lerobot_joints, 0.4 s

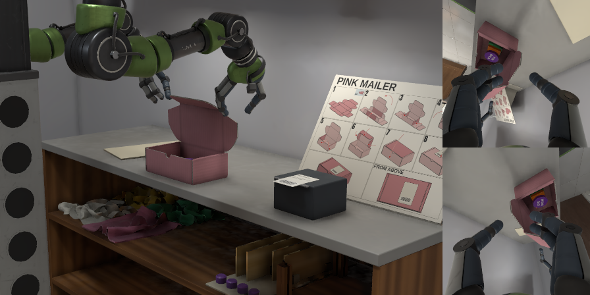R joints -1 -16 117 5 -57 -144, 459 -142 191, 16 46 -87, -91 42 6, 44, tips 0 -31 145, 12 31 146, -12 30 146. L joints 4 -15 117 10 -58 -150, 461 165 192, 15 -46 -87, 91 41 -6, 44, tips 0 31 145, 12 -30 147, -12 -30 147. Torso joints 827. Base. Camera -735 -1424 476, 65 73 -21, 75 -67 0
{"right_j1.pos": -1.1, "right_j2.pos": -15.6, "right_j3.pos": 117.4, "right_j4.pos": 5.0, "right_j5.pos": -56.8, "right_j6.pos": -143.7, "right_grip.pos": 35, "right_thumb_x.pos": 0.0, "right_thumb_y.pos": -31.0, "right_thumb_z.pos": 145.4, "right_index_x.pos": 11.5, "right_index_y.pos": 30.6, "right_index_z.pos": 146.2, "right_middle_x.pos": -11.5, "right_middle_y.pos": 30.1, "right_middle_z.pos": 146.4, "left_j1.pos": 3.9, "left_j2.pos": -14.9, "left_j3.pos": 117.0, "left_j4.pos": 9.7, "left_j5.pos": -58.1, "left_j6.pos": -150.2, "left_grip.pos": 35, "left_thumb_x.pos": 0.0, "left_thumb_y.pos": 31.1, "left_thumb_z.pos": 145.4, "left_index_x.pos": 11.5, "left_index_y.pos": -29.7, "left_index_z.pos": 146.5, "left_middle_x.pos": -11.5, "left_middle_y.pos": -29.6, "left_middle_z.pos": 146.6, "t1.pos": 826.8, "forward.pos": 0.0, "left.pos": 0.0, "turn_left.pos": 0.0}

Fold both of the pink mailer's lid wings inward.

{"right_j1.pos": -2.0, "right_j2.pos": -14.6, "right_j3.pos": 114.7, "right_j4.pos": 4.7, "right_j5.pos": -55.3, "right_j6.pos": -143.5, "right_grip.pos": 28, "right_thumb_x.pos": 0.0, "right_thumb_y.pos": -26.0, "right_thumb_z.pos": 145.4, "right_index_x.pos": 11.5, "right_index_y.pos": 26.6, "right_index_z.pos": 146.2, "right_middle_x.pos": -11.5, "right_middle_y.pos": 25.1, "right_middle_z.pos": 146.4, "left_j1.pos": 2.6, "left_j2.pos": -14.5, "left_j3.pos": 114.8, "left_j4.pos": 8.8, "left_j5.pos": -56.1, "left_j6.pos": -148.9, "left_grip.pos": 27, "left_thumb_x.pos": 0.0, "left_thumb_y.pos": 26.1, "left_thumb_z.pos": 145.4, "left_index_x.pos": 11.5, "left_index_y.pos": -24.7, "left_index_z.pos": 146.5, "left_middle_x.pos": -11.5, "left_middle_y.pos": -24.6, "left_middle_z.pos": 146.6, "t1.pos": 826.7, "forward.pos": 0.0, "left.pos": 0.0, "turn_left.pos": 0.0}
